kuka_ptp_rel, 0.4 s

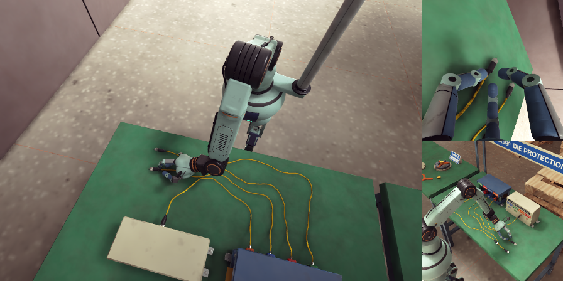R joints 0 48 106 88 -54 39, 517 -207 43, 22 -81 -55, -79 -47 38, 22, tips 0 -19 146, 17 9 147, -16 9 146. Torso joints 305. Base. Camera 755 68 867, -46 -16 -87, -39 92 4

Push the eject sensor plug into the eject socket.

PTP_REL {A1 4.42, A2 0.49, A3 3.56, A4 -14.58, A5 3.56, A6 5.81}
